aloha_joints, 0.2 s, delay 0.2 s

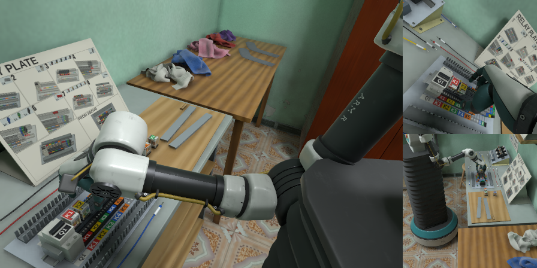R joints 9 -2 93 -18 -69 27, 492 -265 866, 0 0 -100, 90 -43 0, 35, tips 15 12 124, 16 81 126, 7 44 68, -10 40 59, -21 39 53. Torso joints 441. Base. Camera 302 112 1322, -9 -81 -57, -99 3 11
[0.160, -0.029, 1.621, -0.316, -1.197, 0.471, 0.37, 0.015, 0.012, 0.124, 0.016, 0.081, 0.126, 0.007, 0.044, 0.068, -0.010, 0.040, 0.059, -0.021, 0.039, 0.053, 0.441, 0.000, 0.000, 0.000]

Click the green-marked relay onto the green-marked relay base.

[-0.008, 0.229, 1.807, -0.126, -1.251, 0.607, 0.41, 0.015, 0.009, 0.124, 0.015, 0.084, 0.125, 0.007, 0.043, 0.074, -0.010, 0.040, 0.063, -0.021, 0.039, 0.058, 0.441, 0.000, 0.000, 0.000]
